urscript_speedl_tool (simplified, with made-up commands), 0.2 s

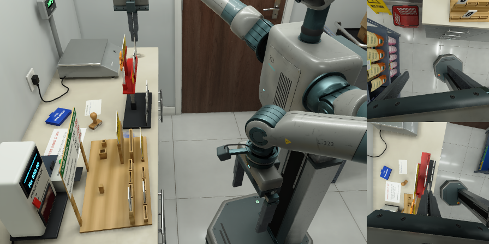R -192 535 1165, -1 100 2, 100 1 8, 3. L 171 653 457, 0 100 0, -27 0 96, 128. Base. Camera 937, 1 64 77, 100 -1 0

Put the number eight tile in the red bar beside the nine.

right: speedl(in_tool([0.223, -0.030, -0.025, 0.00, 0.06, 0.01]), a=5)
right: rq_move(255)
left: speedl(in_tool([0.000, 0.002, -0.001, 0.00, 0.00, 0.00]), a=5)
left: rq_move(0)
set_base([0.000, 0.000, 0.00])
